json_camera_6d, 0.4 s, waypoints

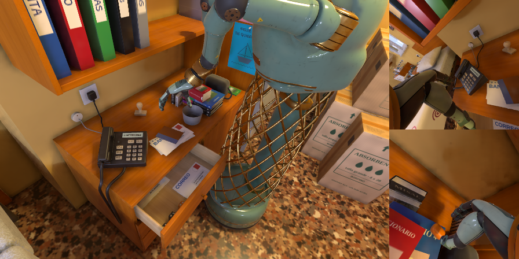R 25 -310 1168, -4 76 65, -63 -53 57, 45, tips 12 11 104, 18 68 105, 3 69 105. L -65 -84 718, -7 73 68, 98 -6 17, 81, tips 13 10 103, 18 -89 104, 3 -89 105. Camera 874, 7 -73 -68
{"right": {"position": [0.025, -0.310, 1.168], "rotation": [-0.776, 0.391, -0.494, -0.629, -0.526, 0.572], "gripper": 0.045, "thumb": [0.012, 0.011, 0.104], "index": [0.018, 0.068, 0.105], "middle": [0.003, 0.069, 0.105]}, "left": {"position": [-0.065, -0.084, 0.718], "rotation": [-0.164, -0.683, 0.712, 0.984, -0.063, 0.166], "gripper": 0.081, "thumb": [0.013, 0.010, 0.103], "index": [0.018, -0.089, 0.104], "middle": [0.003, -0.089, 0.105]}}

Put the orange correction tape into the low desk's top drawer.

{"right": {"position": [0.022, -0.280, 1.193], "rotation": [-0.815, 0.357, -0.457, -0.579, -0.549, 0.603], "gripper": 0.033, "thumb": [0.012, 0.017, 0.104], "index": [0.018, 0.060, 0.105], "middle": [0.004, 0.060, 0.105]}, "left": {"position": [-0.065, -0.084, 0.718], "rotation": [-0.163, -0.684, 0.711, 0.984, -0.062, 0.166], "gripper": 0.081, "thumb": [0.013, 0.010, 0.103], "index": [0.018, -0.089, 0.104], "middle": [0.003, -0.089, 0.105]}}
